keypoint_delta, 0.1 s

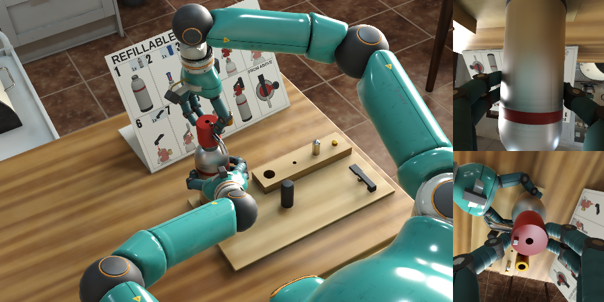R -88 819 900, 3 100 3, -74 0 68, 39, tips 0 -28 145, 12 27 146, -12 28 146. L -82 957 899, -22 44 87, -97 1 -25, 64, tips 0 45 145, 12 -36 146, -12 -36 147. Base. Camera 1916, -4 71 71, 100 6 0

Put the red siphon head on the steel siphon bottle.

R498499501477499499528499500t500516495i500488497m500487497 L500499500514501503485501496t500463490i500532490m500531492 B500500500
